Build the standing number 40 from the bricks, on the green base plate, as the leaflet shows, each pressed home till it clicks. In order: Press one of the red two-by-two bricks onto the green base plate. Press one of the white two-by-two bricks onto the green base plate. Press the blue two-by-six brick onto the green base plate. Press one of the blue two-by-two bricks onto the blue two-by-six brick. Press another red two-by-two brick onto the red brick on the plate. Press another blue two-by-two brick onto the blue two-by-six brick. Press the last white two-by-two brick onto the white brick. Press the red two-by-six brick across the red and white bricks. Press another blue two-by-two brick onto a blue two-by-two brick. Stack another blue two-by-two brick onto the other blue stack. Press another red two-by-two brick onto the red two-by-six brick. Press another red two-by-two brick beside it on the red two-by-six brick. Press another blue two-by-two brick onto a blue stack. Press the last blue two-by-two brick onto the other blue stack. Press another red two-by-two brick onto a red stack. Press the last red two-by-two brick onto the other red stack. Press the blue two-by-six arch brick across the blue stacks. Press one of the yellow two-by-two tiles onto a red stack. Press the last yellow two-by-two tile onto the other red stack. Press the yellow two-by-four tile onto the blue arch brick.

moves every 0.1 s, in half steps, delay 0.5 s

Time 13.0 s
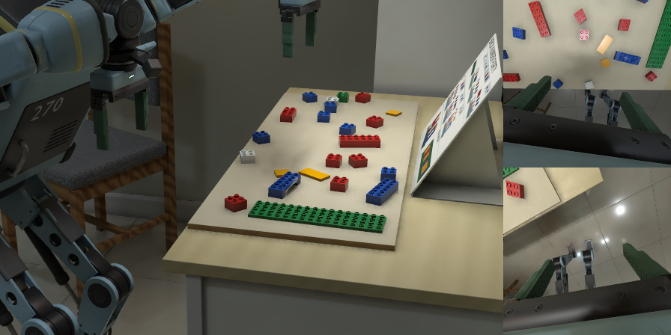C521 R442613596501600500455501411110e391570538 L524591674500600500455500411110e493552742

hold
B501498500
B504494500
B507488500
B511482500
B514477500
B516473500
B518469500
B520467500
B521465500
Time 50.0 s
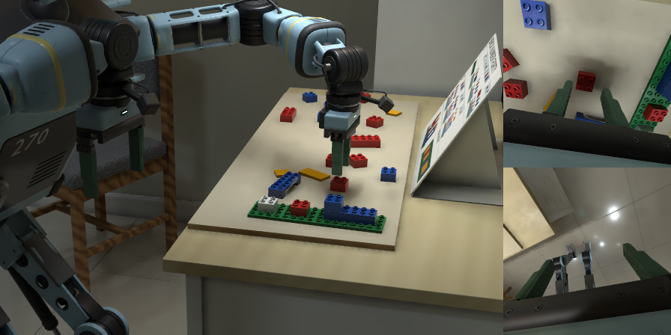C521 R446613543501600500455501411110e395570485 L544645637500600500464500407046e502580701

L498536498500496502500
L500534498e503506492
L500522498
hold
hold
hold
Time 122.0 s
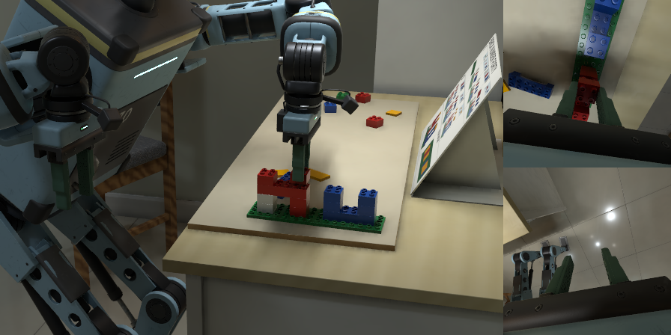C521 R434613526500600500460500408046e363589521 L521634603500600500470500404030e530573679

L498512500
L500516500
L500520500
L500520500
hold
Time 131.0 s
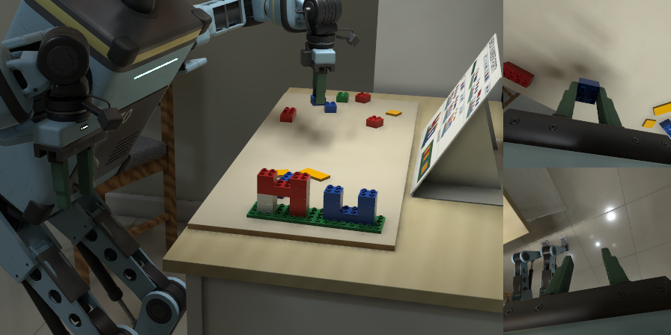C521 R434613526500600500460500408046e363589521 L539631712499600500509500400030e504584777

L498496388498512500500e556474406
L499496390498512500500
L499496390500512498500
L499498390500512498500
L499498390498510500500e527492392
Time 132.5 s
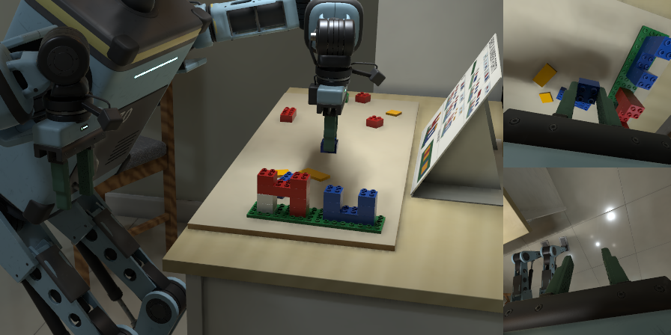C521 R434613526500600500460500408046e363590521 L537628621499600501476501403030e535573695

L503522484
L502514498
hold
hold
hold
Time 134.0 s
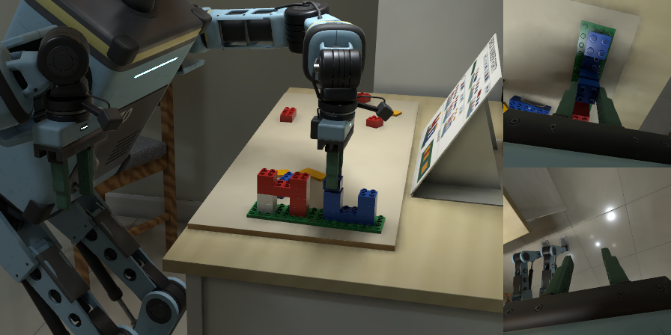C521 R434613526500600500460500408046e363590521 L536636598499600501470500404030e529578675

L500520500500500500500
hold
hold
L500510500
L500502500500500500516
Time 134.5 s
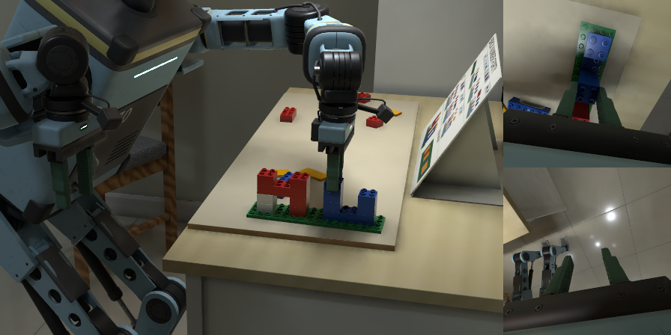C521 R434613526500600500460500408046e363590521 L536637598499600500470500404030e529579675

L500500500
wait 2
L500494500
L500476502e498478504
L501456510
L503452544
L508462582500498500500
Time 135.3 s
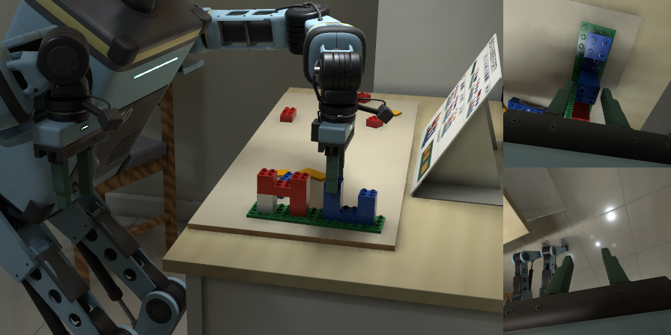C521 R434613526500600500460500408046e363590521 L536637598499600500470500404046e530579675

L511474603500496502500
L511484609500494502500
L510492612
L510496612500496500500
L510498612500494500500e499496608
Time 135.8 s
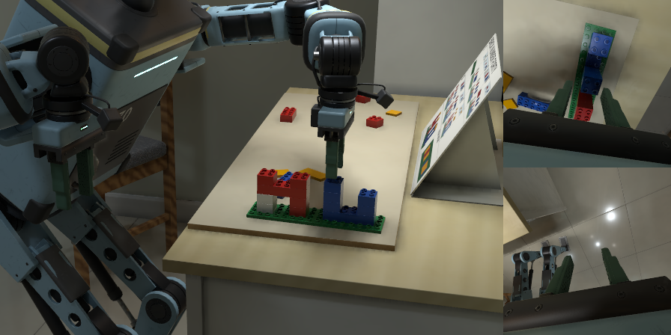C521 R434613526500600500460500408046e363589521 L537629605500600500471500404046e532573685

L510500612502494502500e491496609
L510502612502494502500
L512504611502494502500
L512504611500494500500
L510506612500494500500
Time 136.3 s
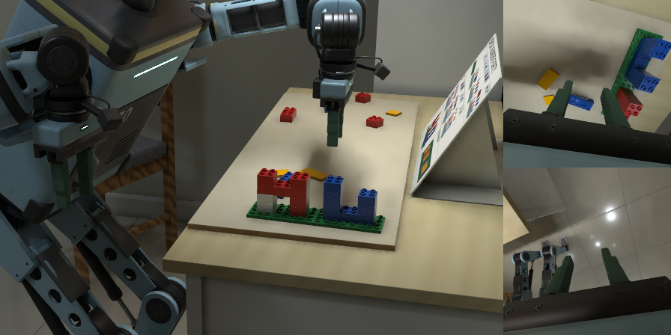C521 R434613526500600500460500408046e363590521 L540625634500600499475499403046e536571715

L510508612502494500500e457512599
L509508610502494500500
L509508610500494500500
L510510612500494502500
L510510612502494502500
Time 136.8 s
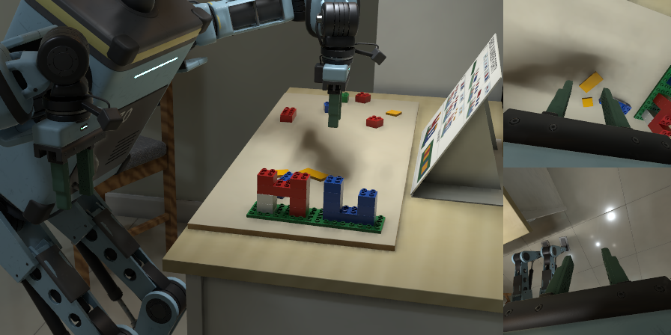C521 R434613526500600500460500408046e363590521 L543626664500600499480499402046e529575744

L511510609502494500500
L511512609500494500500
L509512610500494500500
L510514612502494500500
L509516610502494500500
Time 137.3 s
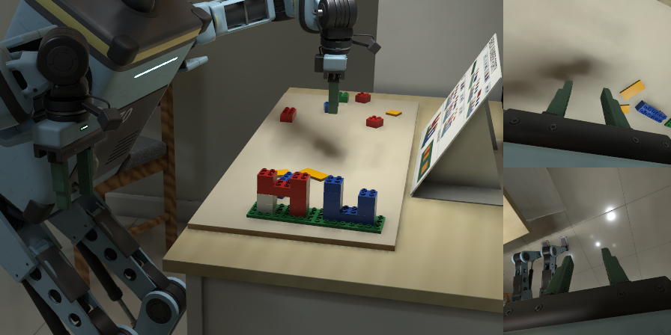C521 R434613526500600500460500408046e363590521 L546628694499600499486499401046e514581767

L511516607502494500500
L509518608500496500500
Re500498500 L509520610500496500500e447518524
L509522610502494500500e453518517
L509524604e463512513
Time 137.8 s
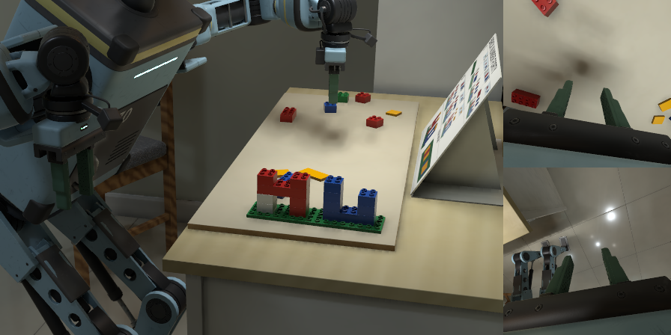C521 R434613526500600500460500408046e363590521 L549632724499600500491500400046e495586782

L511526598502496498500e466510508
L508530586500496498500
L505530570
L503528546502498500500
L504524526
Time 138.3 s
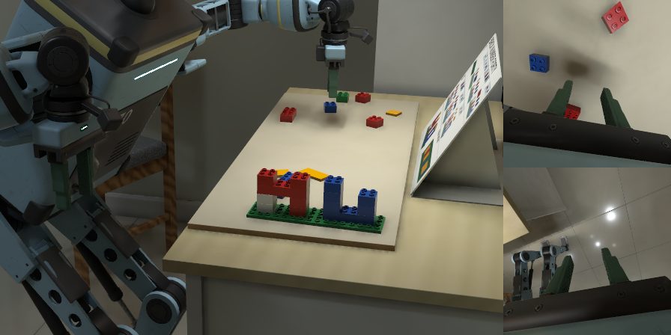C521 R434613526500600500460500408046e363589521 L552637754499600500496500400046e482590788

L503516512
hold
L500500500500500500500
hold
L500502498
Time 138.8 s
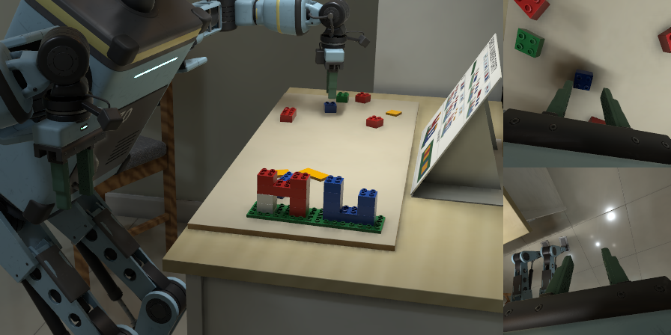C521 R434613526500600500460500408046e363589521 L553645772500600500498500400046e478591790

L500518498500498500500
L498534498
L498532498500498502500
L500522498
hold
hold
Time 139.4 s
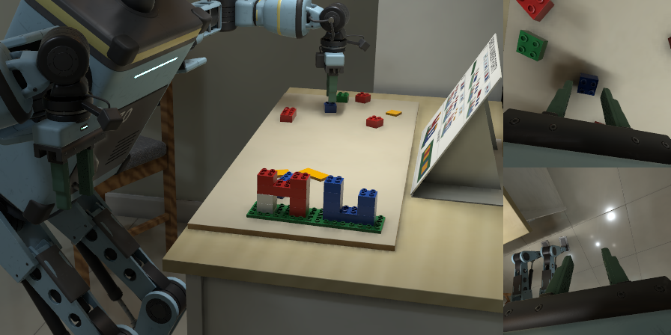C521 R434613526500600500460500408046e363589521 L554648773500600500499500400046e478591790

L500500500500500498460
L500500500500500500460
L500500500500500500460
L500500500500500500469
hold
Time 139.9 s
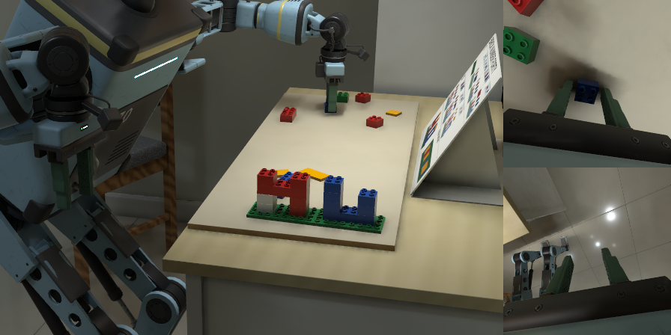C521 R434613526500600500460500408046e363589521 L554653773499600500500500400046e479591789

hold
L500480494
L499458482
L499448454500502500500
L501450424500504500500
L502458406
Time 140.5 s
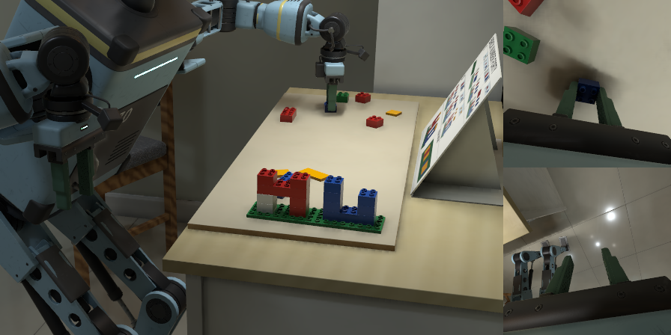C521 R434613526500600500460500408046e363589521 L554653773499600500500500400030e479591789

L501468398498504502500
L499474396498506502500
L499478394
L501480394500504500500
L501482394500506500500
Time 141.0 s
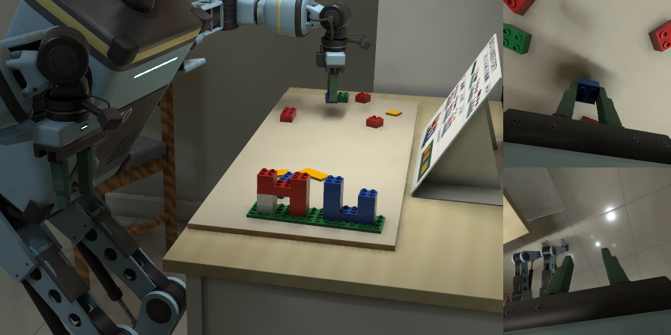C521 R434613526500600500460500408046e363589521 L553641760500600500498500400030e483590788

L499484394498506500500
L499486394498506500500
L501488394500506500500
L501488392500506500500
Re500500498 L501488392500506500500e562460438
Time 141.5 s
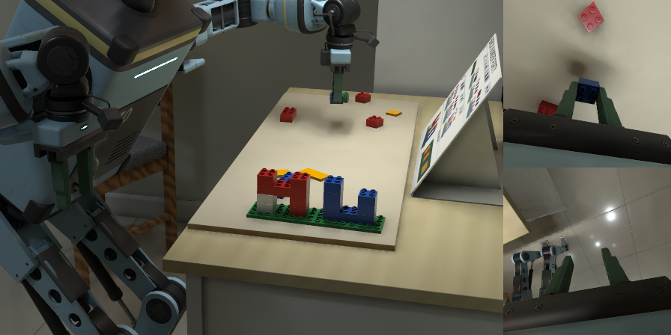C521 R434613526500600500460500408046e363589521 L553635732499600500494500400030e497587781

L501490394498506500500e558454432
L501490394498506498500
L499494394500506500500
L499492394500506500500
L501494392500506500500
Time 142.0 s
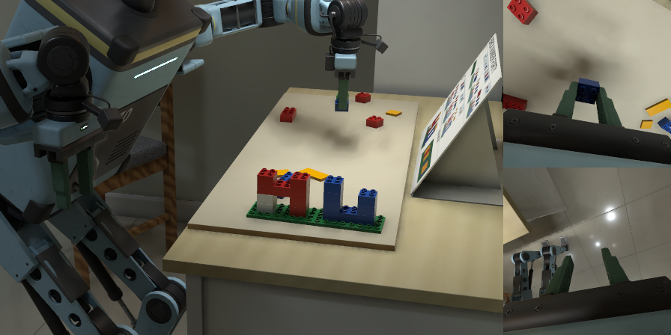C521 R434613526500600500460500408046e363589521 L553632703499600500488500401030e515582767

L501494392498506500500e538484411
L499496392498506500500e532482408
L499496394500506498500
L501496394500506498500
L501498394
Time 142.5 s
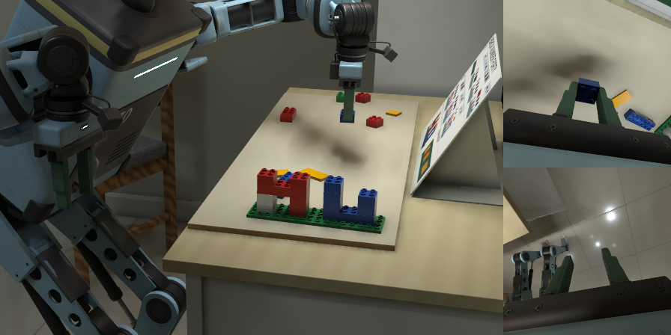C521 R434613526500600500460500408046e363590521 L552629674499600501483501401030e529576744

L499498394498504500500
L499500394500506500500
L501500392500506498500
L501502392500506498500e485500391
L501504394e476500389
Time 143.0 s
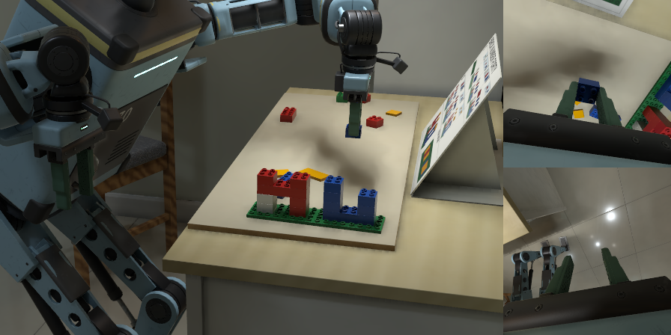C521 R434613526500600500460500408046e363589521 L552628645499600501478500403030e536574717

L501506400498504498500
L500506406498504498500
L501510422
L502516440500502500500
L502520466
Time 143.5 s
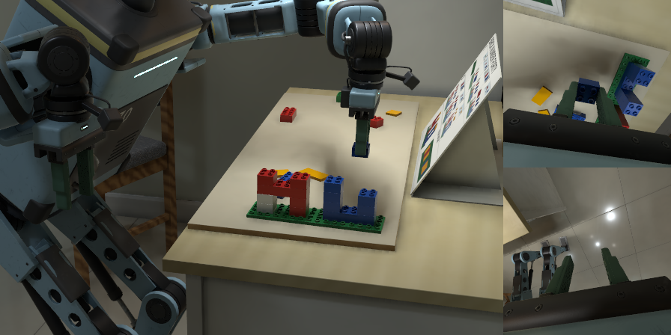C521 R434613526500600500460500408046e363590521 L552628615499600501473501404030e533574687

L501522486
L502514498
hold
hold
hold
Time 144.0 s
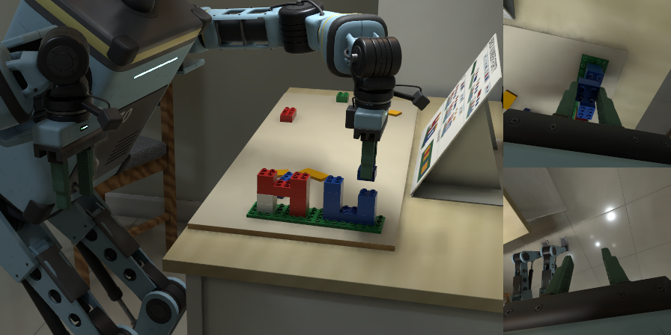C521 R434613526500600500460500408046e363590521 L551631594498600501471500404030e524578665

L500504502500500498500
L500510502
L500510500
L500508498
L502506498
L504506500
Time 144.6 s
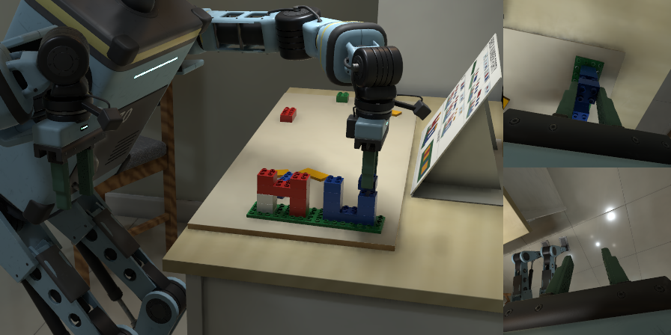C521 R434613526500600500460500408046e363590521 L551634593499600501471500404030e524579666

L502510500
L500516500
L500520500
L500520500
hold
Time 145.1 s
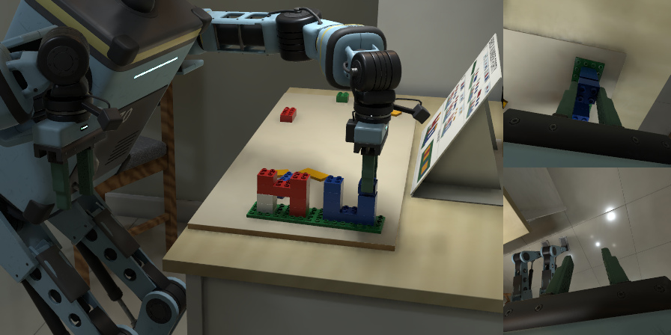C521 R434613526500600500460500408046e363590521 L552636593500600501471500404030e524580665

L500518500
hold
hold
L500510500500500500500
L500500500500500500516
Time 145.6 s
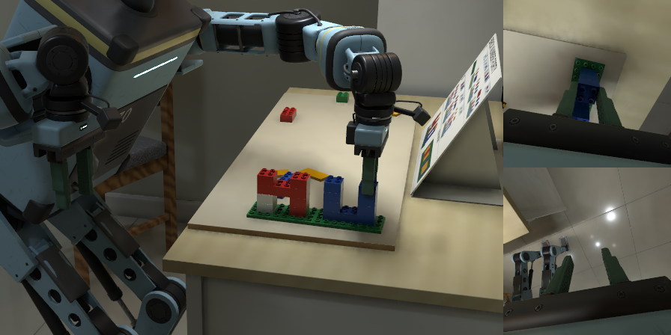C521 R434613526500600500460500408046e363590521 L552637593500600500471500404030e525581665

hold
L500498500
hold
L500494500
L500476502
L503456510500498500500
L507452542500492500500
L513460579500486500500
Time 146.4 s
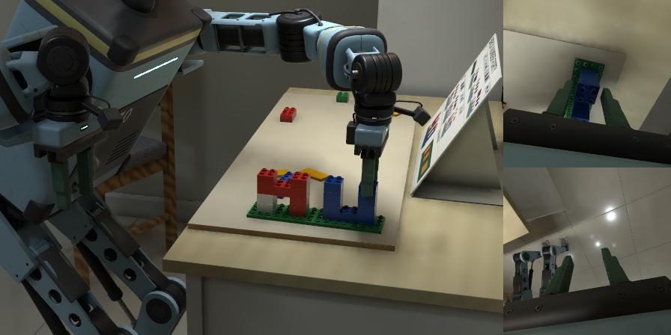C521 R434613526500600500460500408046e363590521 L552637593500600500471500404046e525581666

L519474601500482500500
L519484609500480500500
L519494609500480502500e526486615
L519496609500478502500
L520500611500476502500
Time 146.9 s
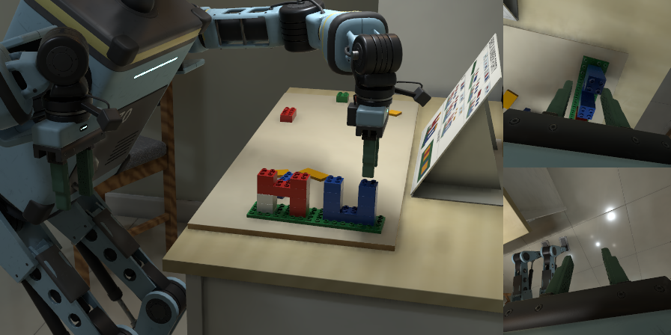C521 R434613526500600500460500408046e363590521 L553627602500600500476500403046e529575676

L520502611500476500500
L520504611502474500500
L517506609502472502500
L517508609500472502500e486502591
L519510609500474500500
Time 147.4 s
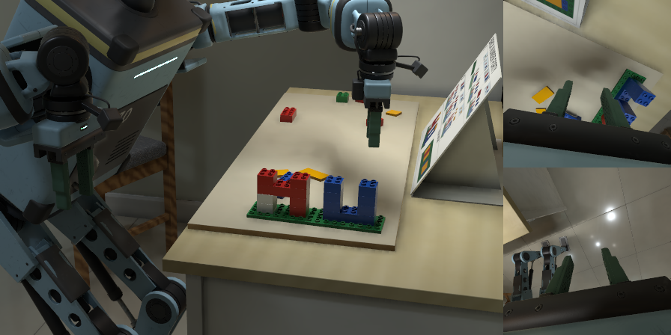C521 R434613526500600500460500408046e363590521 L559625631500600499496499400046e536572706

L519510609500474500500
L519510609502472502500
L517512609502472502500
L517514607500472500500
L519514607500474500500e464510567
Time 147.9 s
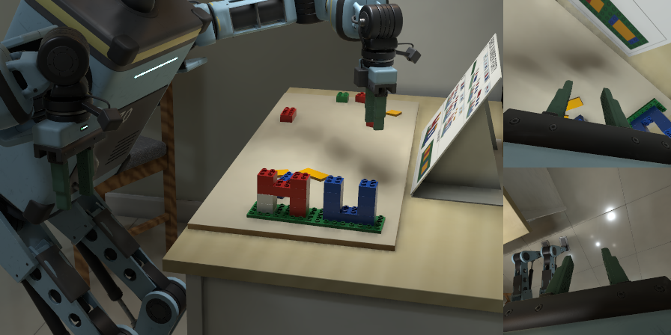C521 R434613526500600500460500408046e363590521 L564627661500600499521499402046e533573732

L519516607500474500500e462510563
L519516607500474500500e460512559
L517520609502476500500
L519520607502478500500
L517524605500478500500
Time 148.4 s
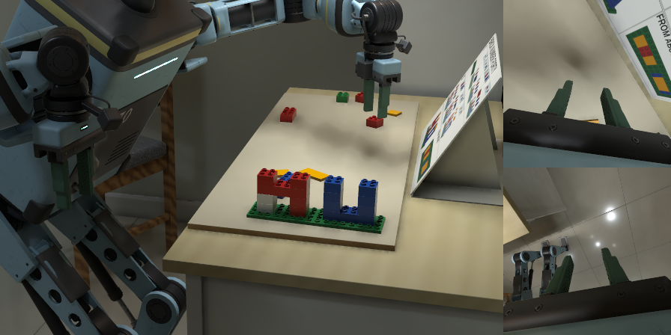C521 R434613526500600500460500408046e363590521 L569630691500600500545500411046e524577754

L517528603500478500500
L517530597502482500500
L516530583502486500500
L512530565500488500500
L507530544500492500500
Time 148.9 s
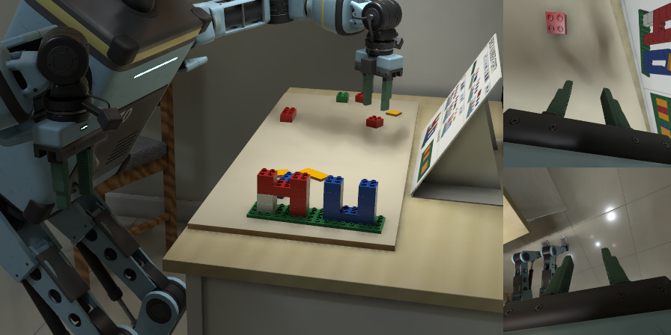C521 R434613526500600500460500408046e363590521 L575635719500600499564500423046e514582768

L504526526502494500500
L503516510
hold
hold
hold
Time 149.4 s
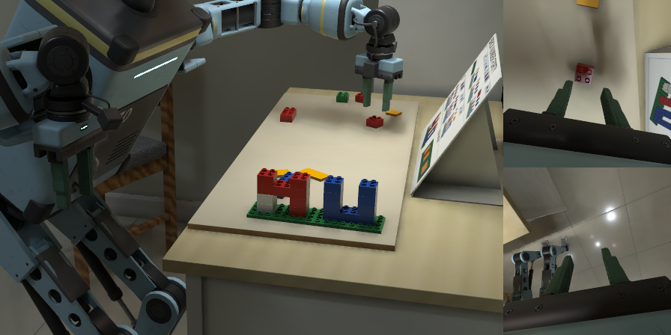C521 R434613526500600500460500408046e363590521 L578644740499600499574500432046e509585773

L498520500498502500500
L498538500498504500500
L500536502
L500520500
L500510500
hold
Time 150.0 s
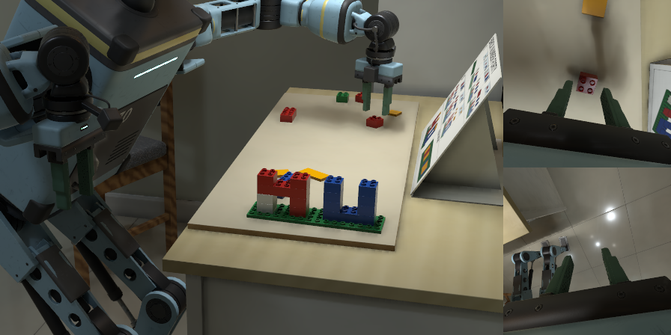C521 R434613526500600500460500408046e363590521 L579646741500600500574500433046e509586773

hold
L500500500500500500460
L500500500500500500460
L500500500500500500460
L500500500500500500468
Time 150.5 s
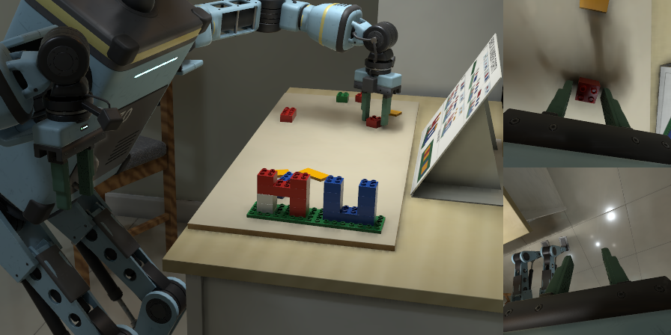C521 R434613526500600500460500408046e363590521 L578653741499600499573500432046e509587773

hold
hold
hold
hold
L498476494500502500500
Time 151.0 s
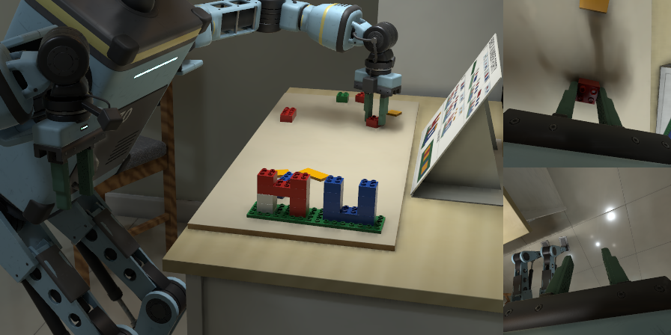C521 R434613526500600500460500408046e363590521 L578653741499600499573500432030e509587773

L491450485500506500500e496484504
L477438459500510500500e494482506
L465440434500514500500e498486502
L456448417500518500500e504490494
L452456407498520502500e511486487
L449466403498522502500e517484483
L449472401500522500500
L447476401500524500500
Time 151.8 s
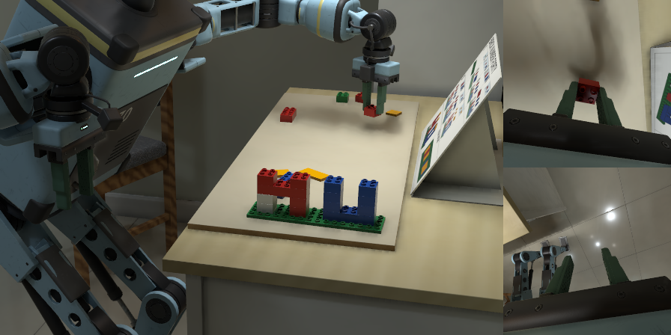C521 R434613526500600500460500408046e363590521 L574641733500600500568500427030e508584774

L447478401500526502500
L447480401498526502500
L447482401498526500500e535478456
L447484401500526500500e540474443
L447484401500526500500e542476435
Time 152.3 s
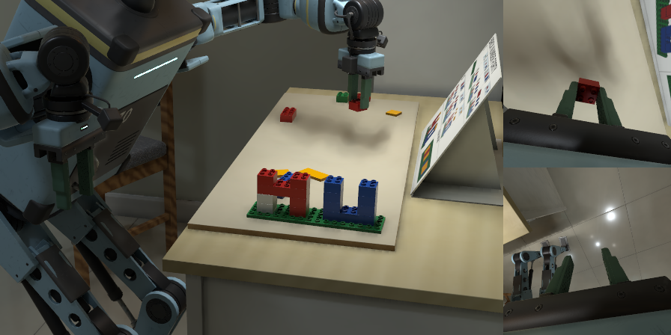C521 R434613526500600500460500408046e363590521 L560632707500600500552500414030e513581769

L447488399498528502500e541478427
L447490399498528502500e539482425
L447490399500526500500e536478417
L447492399500526500500
L447492399500526500500
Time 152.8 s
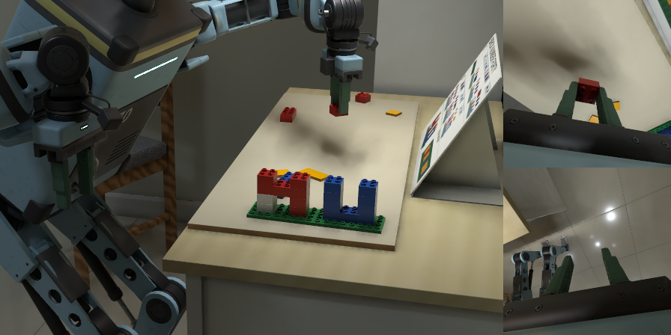C521 R434613526500600500460500408046e363590521 L545627680500600500529500404030e523575754

L447494401498526500500
L447496399498526500500e515486399
L447496399500524500500e509486393
L447498399500522500500e501486392
L445502401498520500500
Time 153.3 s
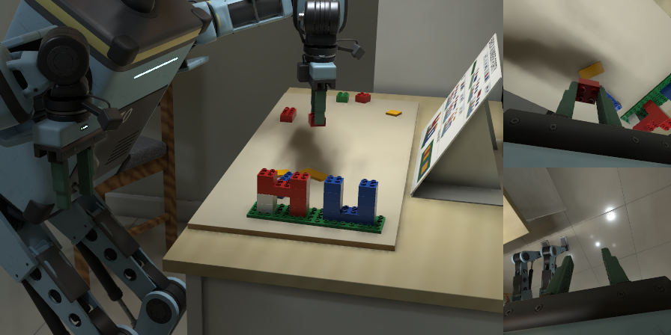C521 R434613526500600500460500408046e363590521 L531624653499600501504501400030e533570730

L447504405498520500500
L452506409498518500500
L459512423500514500500
L468516440500510500500
L482520465
